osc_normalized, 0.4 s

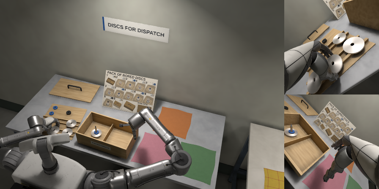R 575 -209 233, 0 0 -100, 95 30 0, 104, tips 9 -10 133, 25 112 135, 6 113 135, -11 113 131. L 533 402 28, 3 0 -100, -100 8 -3, 68, tips 12 -8 134, 26 -92 135, 7 -93 135, -11 -46 61. Base. Camera -433 -581 1539, 70 23 -68, 33 -95 2

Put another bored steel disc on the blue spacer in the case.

[0.000, 0.000, 0.000, 0.000, 0.000, 0.000, -1.00, 0.000, 0.000, 0.000, 0.000, 0.000, 0.000, 0.000, 0.000, 0.000, 0.000, 0.000, 0.000, -0.002, 0.001, 0.040, 0.000, 0.000, 0.000, -0.03, 0.000, 0.000, 0.000, 0.000, 0.000, 0.000, 0.000, 0.000, 0.000, 0.000, 0.000, 0.000, 0.000, 0.000, 0.000]
